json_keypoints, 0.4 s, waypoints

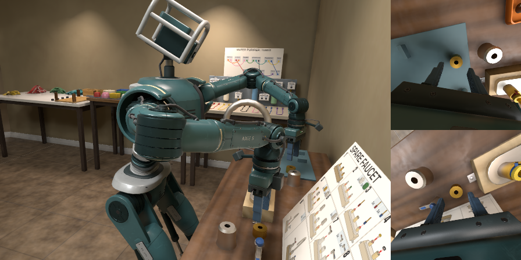R 399 -250 75, 0 0 -100, 24 97 0, 56. L 494 213 84, 2 0 -100, -40 -91 0, 56. Base. Camera 410 -904 458, -28 92 -26, 95 30 3
{"right": {"points": [398.7, -250.9, 194.8, 389.6, -287.4, 74.6, 408.0, -213.5, 75.0]}, "left": {"points": [491.9, 213.0, 203.6, 478.6, 177.7, 83.4, 509.5, 247.6, 83.8]}, "base": [0.0, 0.0, 0.000]}

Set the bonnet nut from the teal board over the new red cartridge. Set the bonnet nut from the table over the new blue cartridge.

{"right": {"points": [401.4, -249.4, 133.7, 392.0, -287.0, 14.0, 410.4, -213.1, 13.5]}, "left": {"points": [490.4, 211.6, 141.4, 476.3, 177.1, 21.1, 507.3, 246.9, 21.7]}, "base": [-0.1, 0.1, 0.000]}
